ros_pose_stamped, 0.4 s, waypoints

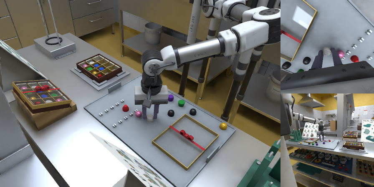R 751 50 31, 0 0 -100, 69 -72 0, 28. Camera 1209 397 604, -59 -50 -63, -66 75 1
pose: {position: {x: 0.7507, y: 0.0500, z: 0.0313}, orientation: {x: 0.928, y: 0.372, z: -0.003, w: 0.001}}
gripper: {position: 0.0285}

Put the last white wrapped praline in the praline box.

pose: {position: {x: 0.7506, y: 0.0503, z: 0.0316}, orientation: {x: 0.928, y: 0.372, z: -0.003, w: 0.001}}
gripper: {position: 0.0232}
